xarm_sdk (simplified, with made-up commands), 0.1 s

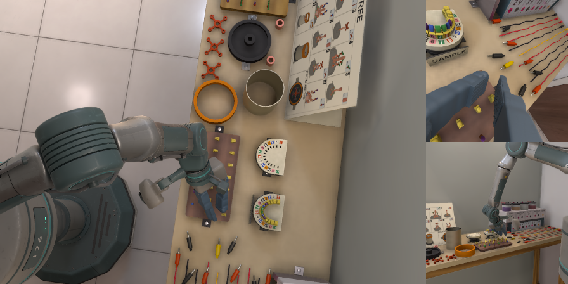R 579 115 68, 33 -63 -70, -74 -63 22, 16. Base. Camera 559 135 1301, 0 13 -99, 99 13 1
arm.set_servo_cartesian([578.7, 115.4, 67.8, 162.9, -42.5, -38.0])
arm.set_gripper_position(147)
base.move(0.0, 0.0, 0.0)

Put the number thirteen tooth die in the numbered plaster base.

arm.set_servo_cartesian([572.3, 111.5, 66.6, 161.3, -47.6, -44.8])
base.move(0.0, -0.2, 0.0)
